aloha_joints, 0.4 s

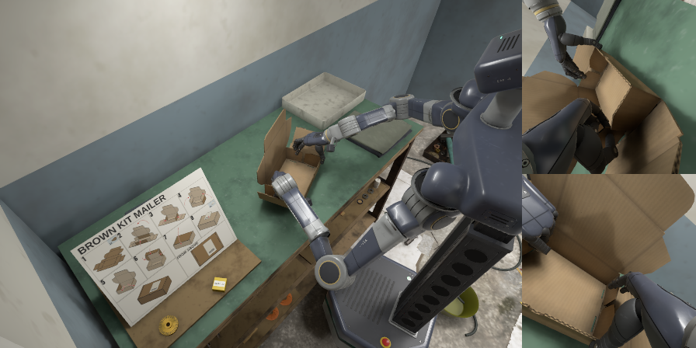R joints 36 61 -91 100 25 -73 61, 526 -77 903, 9 0 -100, 99 11 9, 96, tips 15 -12 121, 20 99 126, 3 113 119, -12 106 122, -28 104 102. L joints 49 49 -77 85 67 -57 -67, 552 135 864, 41 6 -91, -15 99 0, 0, tips 18 -34 106, 19 -53 107, 7 -46 59, -10 -43 56, -22 -42 51. Torso joints 594. Base. Camera 159 822 1840, 38 -56 -74, -83 -55 -1
[0.855, 0.852, -1.346, 1.475, 1.178, -0.994, -1.161, 0.00, 0.018, -0.034, 0.106, 0.019, -0.053, 0.107, 0.007, -0.046, 0.059, -0.010, -0.043, 0.056, -0.022, -0.042, 0.051, 0.623, 1.057, -1.583, 1.746, 0.431, -1.266, 1.073, 1.00, 0.015, -0.012, 0.121, 0.020, 0.099, 0.126, 0.003, 0.113, 0.119, -0.012, 0.106, 0.122, -0.028, 0.104, 0.102, 0.594, 0.000, 0.000, 0.000]

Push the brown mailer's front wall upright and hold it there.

[0.904, 0.924, -1.312, 1.639, 1.225, -1.136, -1.015, 0.18, 0.017, -0.024, 0.107, 0.017, -0.069, 0.107, 0.007, -0.044, 0.069, -0.010, -0.040, 0.063, -0.021, -0.039, 0.057, 0.617, 1.057, -1.579, 1.720, 0.463, -1.261, 1.056, 1.00, 0.015, -0.015, 0.121, 0.020, 0.101, 0.126, 0.004, 0.111, 0.122, -0.012, 0.102, 0.122, -0.028, 0.102, 0.104, 0.594, 0.000, 0.000, 0.000]
